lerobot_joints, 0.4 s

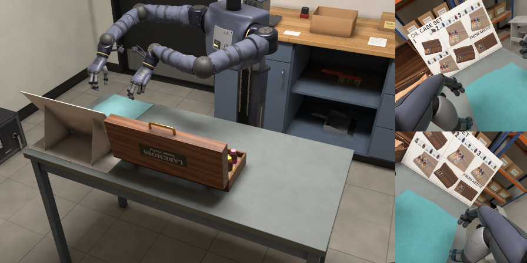R joints 88 64 -97 90 -96 43 -168, 614 -343 927, 2 5 -100, 95 30 4, 53, tips 15 13 124, 23 80 126, 7 81 125, -10 41 65, -22 39 59. L joints 82 -6 -92 83 42 -92 115, 539 -153 927, 11 -18 -98, -93 -36 -3, 53, tips 15 -13 124, 24 -80 126, 7 -81 125, -10 -41 66, -21 -39 60. Torso joints 671. Base. Camera 1474 1369 1885, -54 -63 -56, -75 66 -1
{"right_j1.pos": 88.1, "right_j2.pos": 64.3, "right_j3.pos": -96.6, "right_j4.pos": 90.2, "right_j5.pos": -96.3, "right_j6.pos": 42.9, "right_j7.pos": -168.2, "right_grip.pos": 55, "right_thumb_x.pos": 14.9, "right_thumb_y.pos": 12.9, "right_thumb_z.pos": 124.4, "right_index_x.pos": 23.4, "right_index_y.pos": 80.4, "right_index_z.pos": 125.8, "right_middle_x.pos": 6.7, "right_middle_y.pos": 80.8, "right_middle_z.pos": 125.1, "right_ring_x.pos": -10.0, "right_ring_y.pos": 40.7, "right_ring_z.pos": 65.4, "right_little_x.pos": -21.5, "right_little_y.pos": 38.9, "right_little_z.pos": 59.3, "left_j1.pos": 81.9, "left_j2.pos": -6.1, "left_j3.pos": -91.9, "left_j4.pos": 83.0, "left_j5.pos": 41.8, "left_j6.pos": -92.2, "left_j7.pos": 114.6, "left_grip.pos": 55, "left_thumb_x.pos": 14.8, "left_thumb_y.pos": -12.7, "left_thumb_z.pos": 124.1, "left_index_x.pos": 23.7, "left_index_y.pos": -80.2, "left_index_z.pos": 125.7, "left_middle_x.pos": 6.5, "left_middle_y.pos": -80.7, "left_middle_z.pos": 125.5, "left_ring_x.pos": -9.9, "left_ring_y.pos": -40.6, "left_ring_z.pos": 65.9, "left_little_x.pos": -21.4, "left_little_y.pos": -38.8, "left_little_z.pos": 59.5, "t1.pos": 671.0, "forward.pos": 0.0, "left.pos": 0.0, "turn_left.pos": 0.0}

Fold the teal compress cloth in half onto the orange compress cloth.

{"right_j1.pos": 88.1, "right_j2.pos": 64.0, "right_j3.pos": -96.6, "right_j4.pos": 90.2, "right_j5.pos": -96.4, "right_j6.pos": 42.9, "right_j7.pos": -168.1, "right_grip.pos": 55, "right_thumb_x.pos": 15.0, "right_thumb_y.pos": 12.6, "right_thumb_z.pos": 124.4, "right_index_x.pos": 23.4, "right_index_y.pos": 80.5, "right_index_z.pos": 125.8, "right_middle_x.pos": 6.6, "right_middle_y.pos": 80.9, "right_middle_z.pos": 125.1, "right_ring_x.pos": -10.0, "right_ring_y.pos": 40.8, "right_ring_z.pos": 65.1, "right_little_x.pos": -21.1, "right_little_y.pos": 39.3, "right_little_z.pos": 58.9, "left_j1.pos": 81.8, "left_j2.pos": -5.9, "left_j3.pos": -91.9, "left_j4.pos": 83.3, "left_j5.pos": 41.7, "left_j6.pos": -92.2, "left_j7.pos": 114.7, "left_grip.pos": 55, "left_thumb_x.pos": 14.8, "left_thumb_y.pos": -12.5, "left_thumb_z.pos": 124.1, "left_index_x.pos": 23.6, "left_index_y.pos": -80.4, "left_index_z.pos": 125.8, "left_middle_x.pos": 6.5, "left_middle_y.pos": -80.8, "left_middle_z.pos": 125.4, "left_ring_x.pos": -9.9, "left_ring_y.pos": -40.7, "left_ring_z.pos": 66.1, "left_little_x.pos": -21.1, "left_little_y.pos": -38.9, "left_little_z.pos": 59.5, "t1.pos": 671.0, "forward.pos": 0.0, "left.pos": 0.0, "turn_left.pos": -1.0}
